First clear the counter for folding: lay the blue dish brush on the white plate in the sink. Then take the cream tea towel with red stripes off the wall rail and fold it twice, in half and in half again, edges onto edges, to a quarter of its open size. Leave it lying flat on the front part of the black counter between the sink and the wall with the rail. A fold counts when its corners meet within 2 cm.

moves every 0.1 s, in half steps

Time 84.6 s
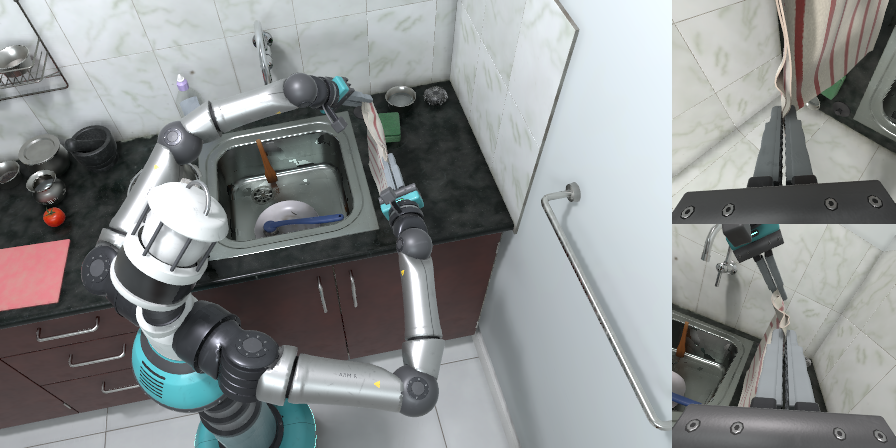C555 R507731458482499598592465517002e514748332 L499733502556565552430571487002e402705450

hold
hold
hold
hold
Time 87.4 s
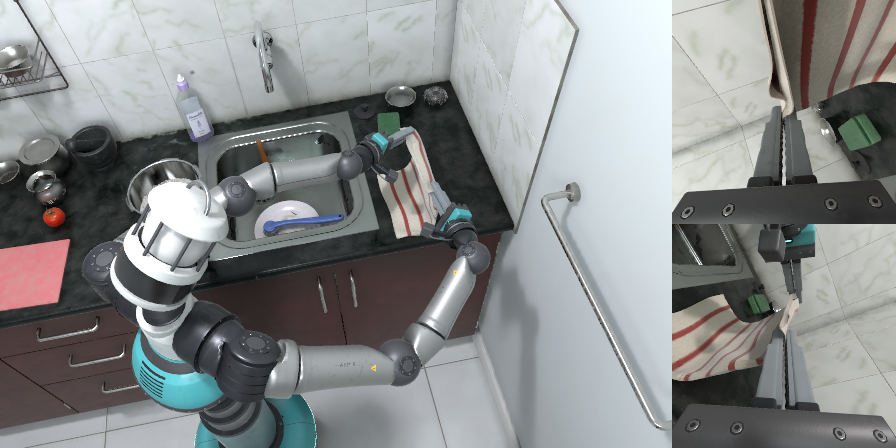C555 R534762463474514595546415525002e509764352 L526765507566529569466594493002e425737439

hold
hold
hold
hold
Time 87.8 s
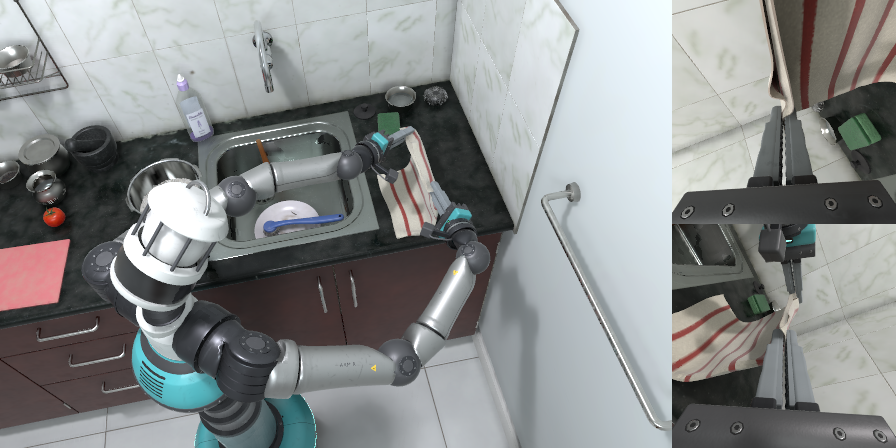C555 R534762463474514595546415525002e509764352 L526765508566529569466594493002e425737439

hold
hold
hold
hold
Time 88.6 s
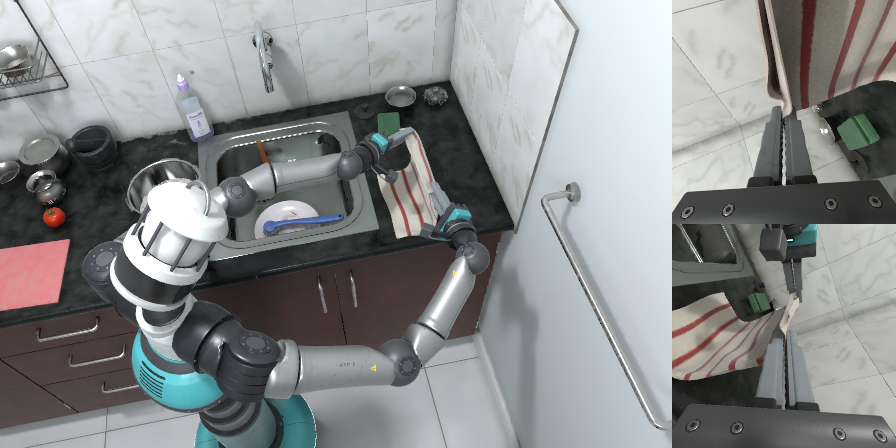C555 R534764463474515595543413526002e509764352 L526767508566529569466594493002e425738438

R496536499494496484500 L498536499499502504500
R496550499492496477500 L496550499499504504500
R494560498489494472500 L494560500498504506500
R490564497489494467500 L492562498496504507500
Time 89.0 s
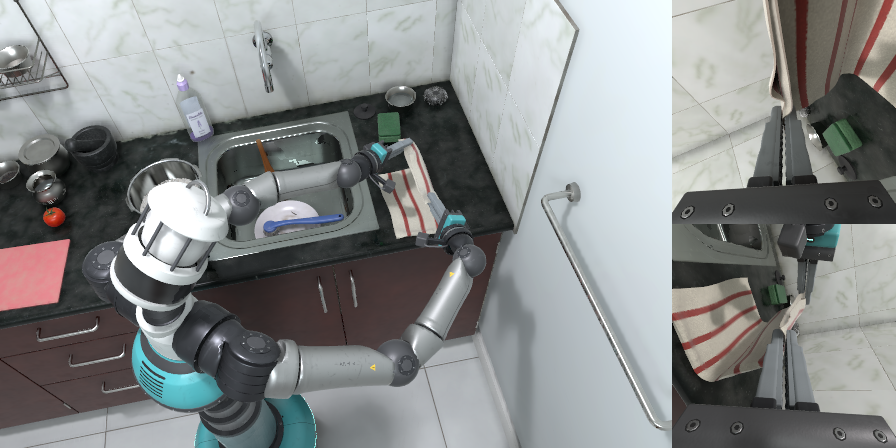C555 R533775463474526593526409532002e508765352 L525778507567533567462592493002e426743437

R487564496487494465500 L487562496495506509500
R483560495485496464500 L482558497495508511500
R478552496483496466500 L480552498494508513500
R481544494484496470500 L480544496494508515500
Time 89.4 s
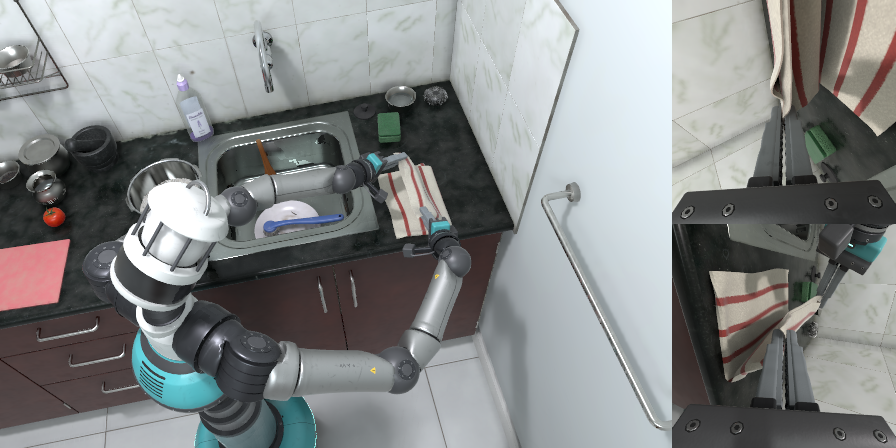C555 R529787462481542589500409543002e508767349 L521790507567541561454588491002e424747439

R485532495488498478500 L482532497495506511500
R490520497492498485500 L488520499496504507500
R497510497
R501502498499500498500 L498502501
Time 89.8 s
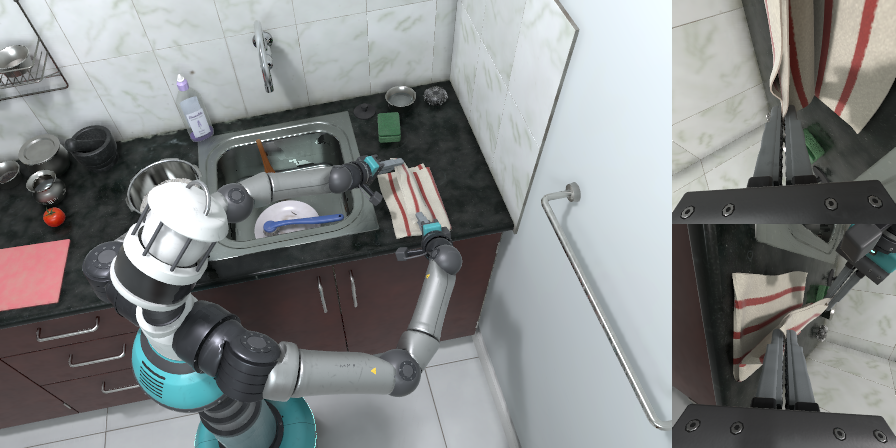C555 R527791461484547587491412547002e508766347 L519794506567546558449586491002e421747441

hold
hold
hold
R494508500498500501500 L493508502499502504500
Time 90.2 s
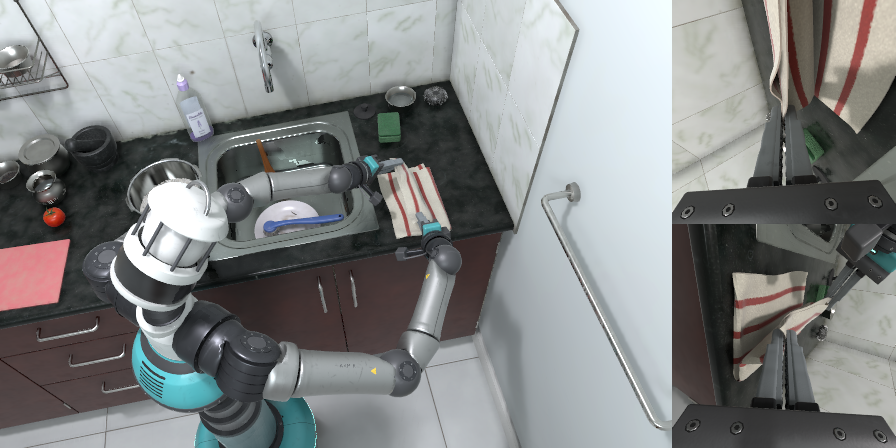C555 R527791461484548586491412547002e508766347 L519794506567546558449586490002e421747442

R487516502494500500500 L487516502495504509500
R479528502490500497500 L476528503494506515500
R474534503488500497500 L470536504492508519500
R477534501492500500500 L472536502492506514500
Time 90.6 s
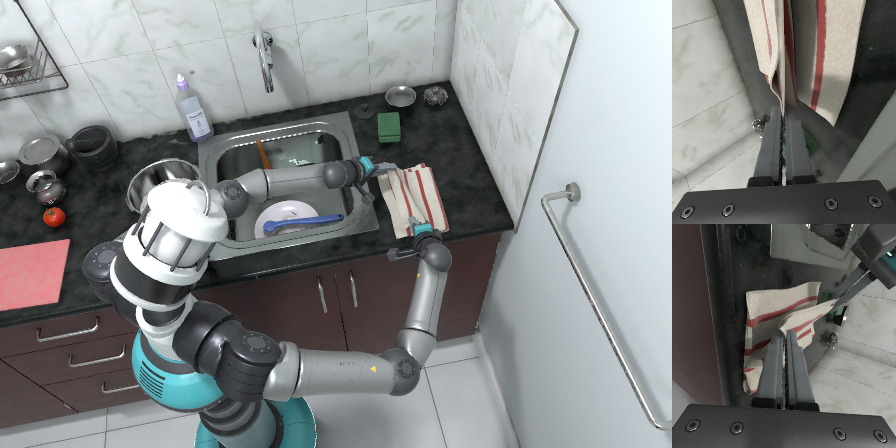C555 R522798462485553583490416553002e508767348 L513801507564557552440579489002e419747444

R481530501494500500500 L479532500495504509500
R488524497 L488524499498502506500
R494514498 L492514500
R499508498 L496506499
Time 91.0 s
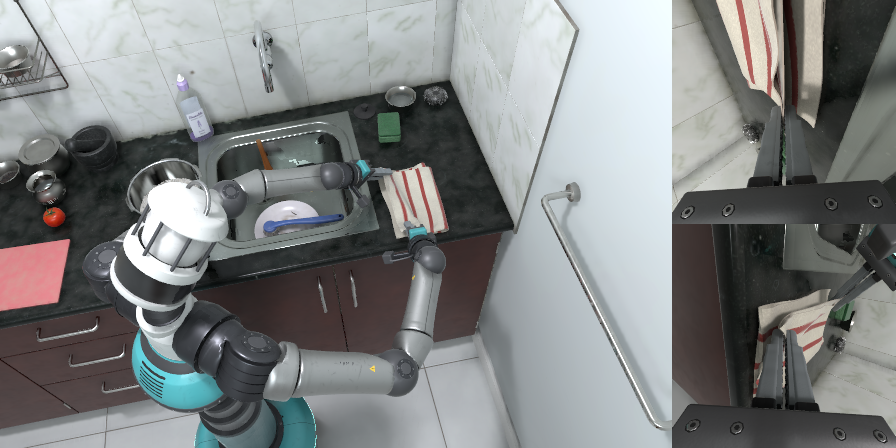C555 R520802462485555582490417554002e507768348 L511805506563559550437577488002e417748445

hold
R501500498
hold
R500498500500500500514 L500500500500500500511
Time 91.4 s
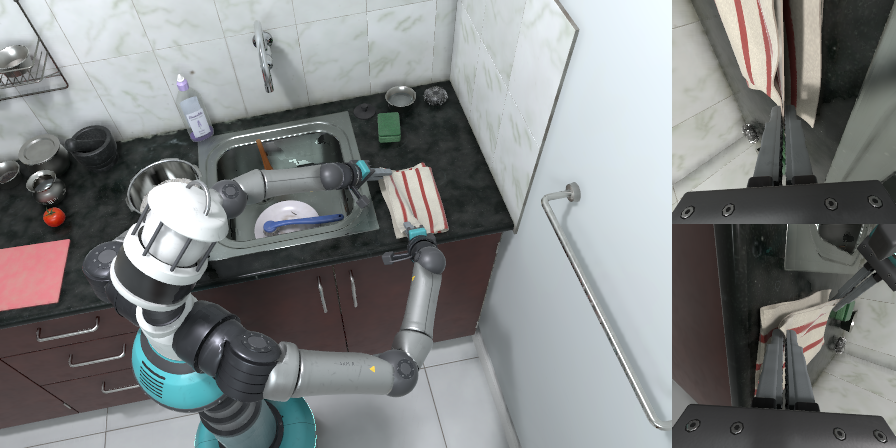C555 R520802462485555582490416554002e507768348 L511805506563559550437577488002e417748445

L500498500
R501496498
R500496500 L502498499
R500496500 L502496499
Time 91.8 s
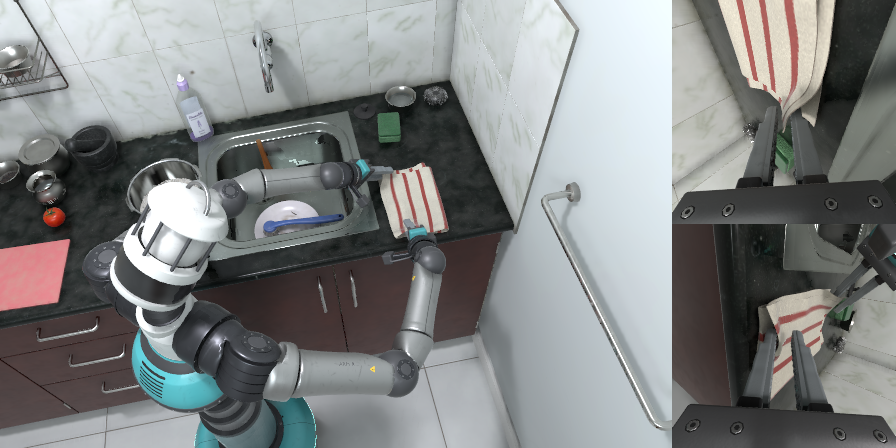C555 R520802462485555582490416554016e507768348 L511805507563559550437577488013e417748445

hold
hold
hold
R501498496 L497498497
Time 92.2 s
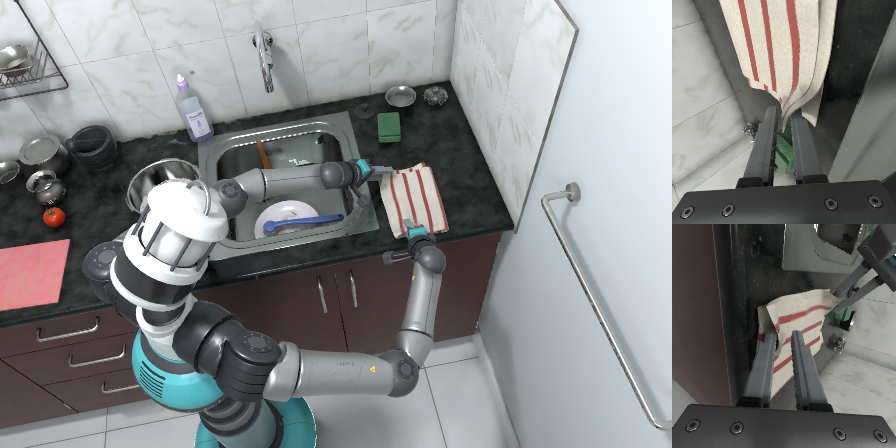C555 R520801462485555582490417554016e507768348 L511805506563560550437577488013e417747445

R503498490 L492498493
R503496482 L484494489
R503494476 L480494484
R505488470 L475488480e466464530
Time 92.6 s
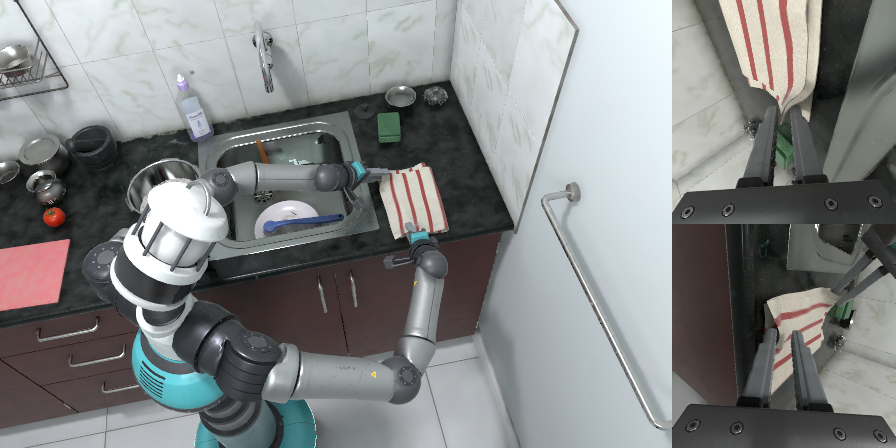C555 R521800458485555582490417554016e508767344 L507804504563559550437577488013e412743451

R506482464 L472482475498502499500e462462530
R508470459 L465468471e449458533
R507454456e507486477 L458452467e440456533
R508440450e513458450 L451434461e435446529
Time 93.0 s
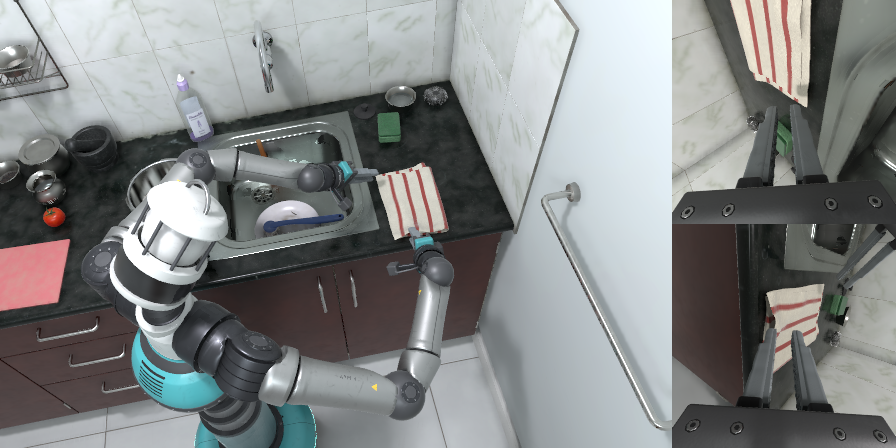C555 R522792448485555582490417554016e509764336 L499795497563559550437577488013e401734458

R509434446 L448428456
R509432448 L450430456
R506438458 L455436462
R505456468 L466454473
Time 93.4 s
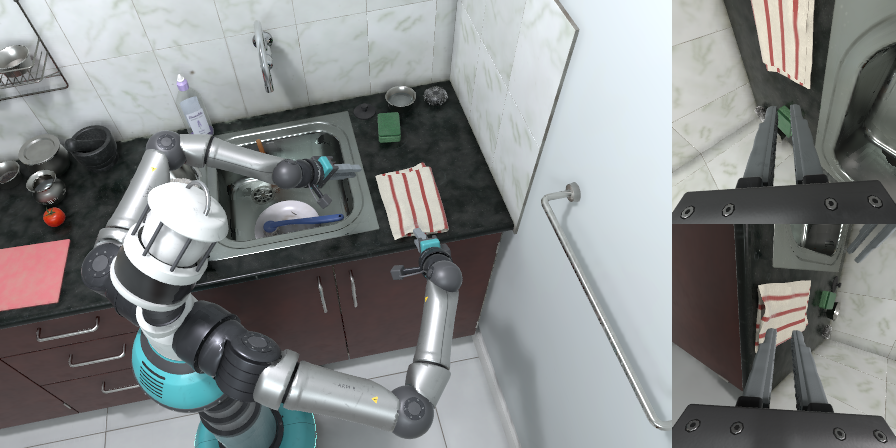C555 R524778438485555582490417554016e512754325 L488780489563559550437577488013e388722461

R504472480 L480470482
R502486492 L492486491
hold
L500502500
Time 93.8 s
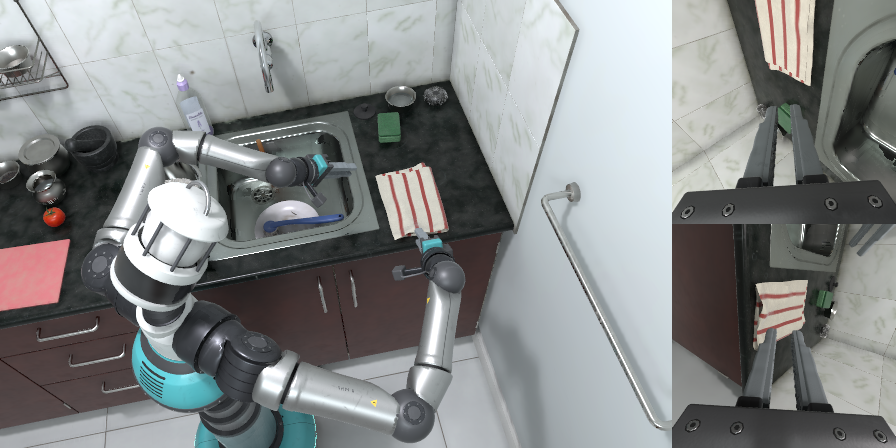C555 R524776436485555582490417554016e512751322 L486777487563560550437577488013e384719462

R500502500
R500502500500500500540 L500502500500500500540
R500500500500500500540 L500500500500500500540
R500500500500500500540 L500500500500500500540
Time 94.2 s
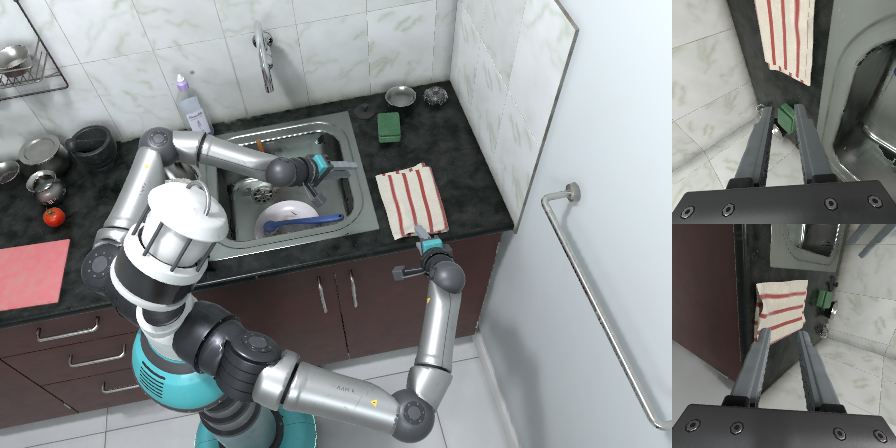C555 R524776436485555582490417554034e512751322 L486777487563560550437577488027e384720462

R500500500500500500540 L500500500500500500540
R500500500500500500540 L500500500500500500540
R500500500500500500532 L500500500500500500539
hold
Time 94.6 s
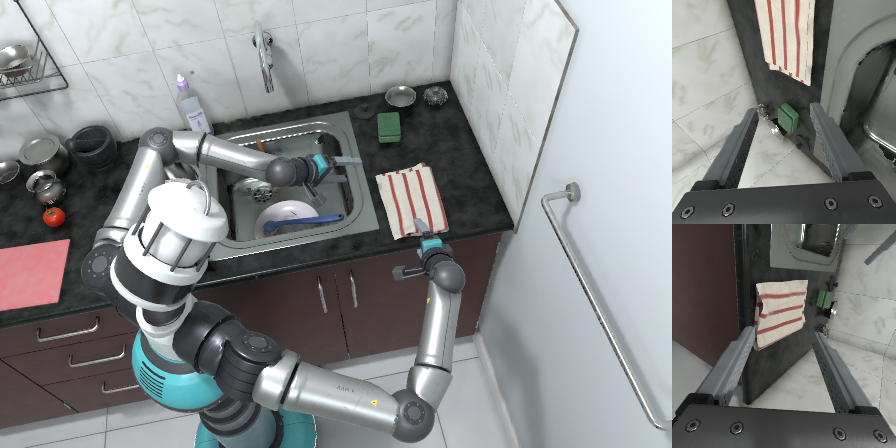C555 R524776436485555582490417554070e512751322 L486777487563560550437577488063e384720462

hold
hold
hold
hold
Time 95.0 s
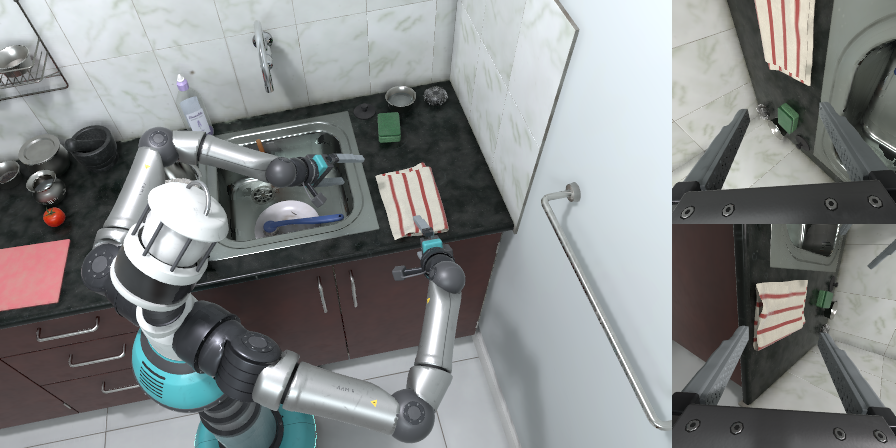C555 R524776436485555582490417554080e512751322 L486777487563560550437577488080e384720462

hold
hold
hold
hold
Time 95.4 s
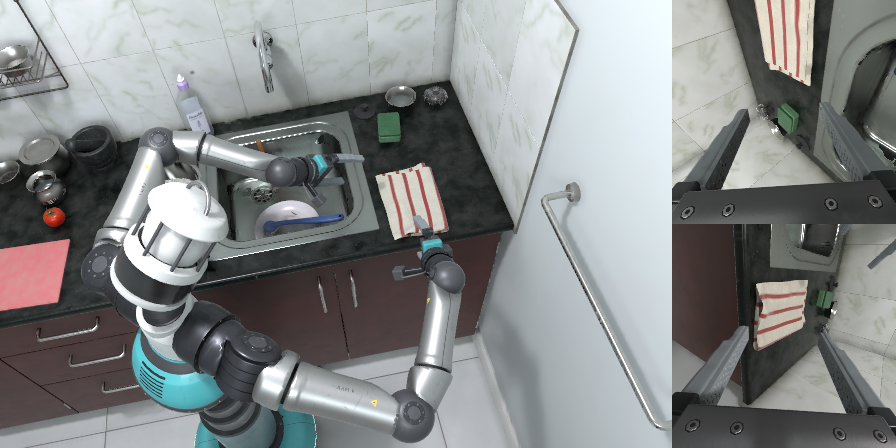C555 R524776436485555582490417554080e512751322 L486777487563560550437577488080e384720462

hold
hold
hold
hold
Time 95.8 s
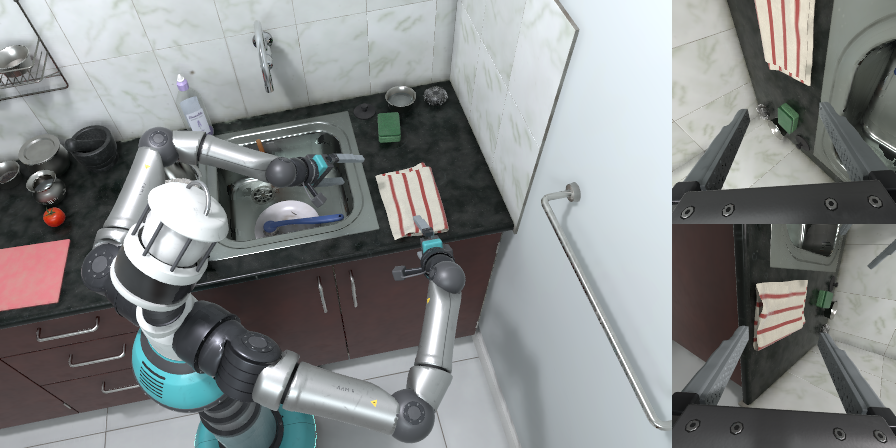C555 R524776436485555582490417554080e512751322 L486777487563560550437577488080e384720462

hold
hold
hold
hold
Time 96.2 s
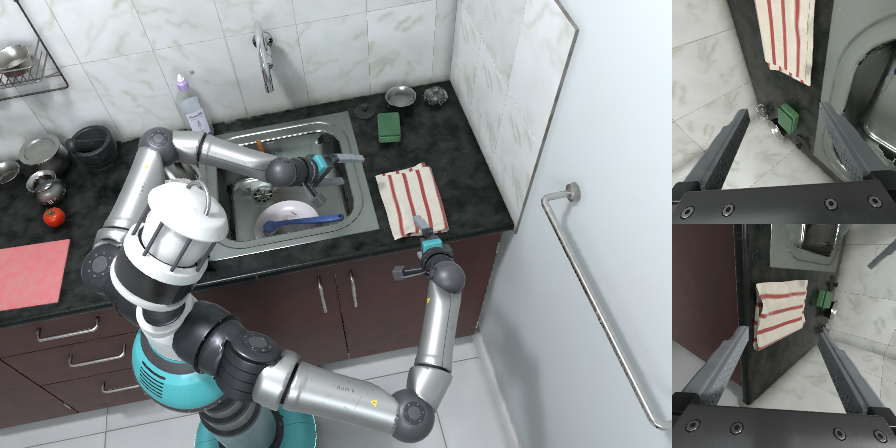C555 R524776436485555582490417554080e512751322 L486777487563560550437577488080e384720462

done
